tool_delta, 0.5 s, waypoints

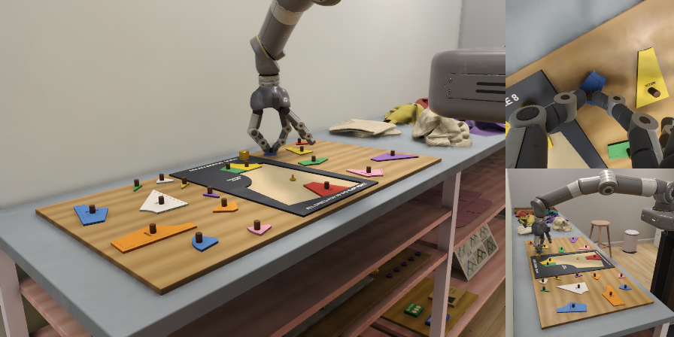R 47 268 1244, 2 100 9, 96 -4 26, 6, tips 0 -17 175, 30 115 164, 0 12 178, -30 115 165. Base. Camera 315, -1 26 96, 100 3 0

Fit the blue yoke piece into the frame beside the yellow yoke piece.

R479493452502501479494t500508496i500485510m500487495r500485510 B500500500
